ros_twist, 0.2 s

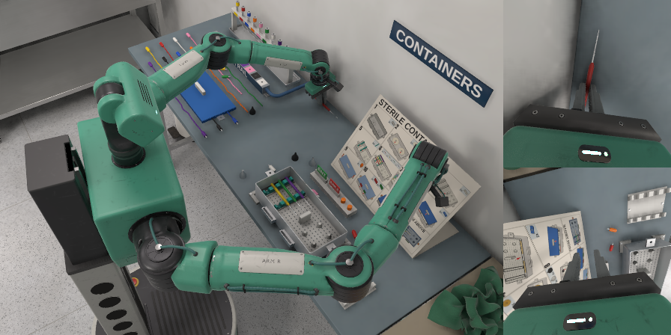R 745 -233 186, 0 0 -100, -98 -21 0, 27. L 801 398 15, 20 4 -98, -96 -21 -20, 8. Base. Camera 83 -794 1274, 21 60 -77, 94 -34 0

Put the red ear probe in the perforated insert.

right_twist: {linear: {x: 0.000, y: 0.000, z: 0.000}, angular: {x: 0.00, y: 0.00, z: 0.00}}
right_gripper: {position: 0.027}
left_twist: {linear: {x: 0.000, y: 0.002, z: 0.036}, angular: {x: 0.00, y: 0.00, z: 0.00}}
left_gripper: {position: 0.000}
cmd_vel: {linear: {x: 0.000, y: 0.000}, angular: {z: 0.00}}
